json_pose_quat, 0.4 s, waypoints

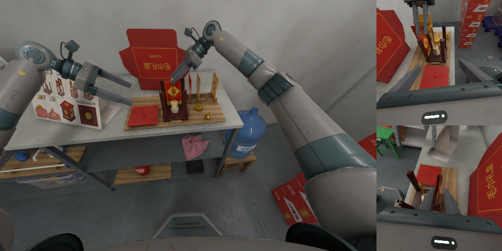R 736 55 1032, -5 69 -72, 100 8 0, 32. L 606 238 1041, 22 -73 -64, -96 -29 0, 128. Base. Camera 135 -1 1350, 67 -2 -75, -3 -100 0
{"right": {"position": [0.736, 0.055, 1.032], "rotation": [0.275, -0.629, -0.681, -0.256], "gripper": 0.032}, "left": {"position": [0.606, 0.238, 1.041], "rotation": [0.252, 0.729, -0.538, 0.339], "gripper": 0.128}, "base": [0.000, 0.000, 0.000]}

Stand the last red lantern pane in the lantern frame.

{"right": {"position": [0.744, 0.035, 1.063], "rotation": [0.237, -0.718, -0.586, -0.292]}}
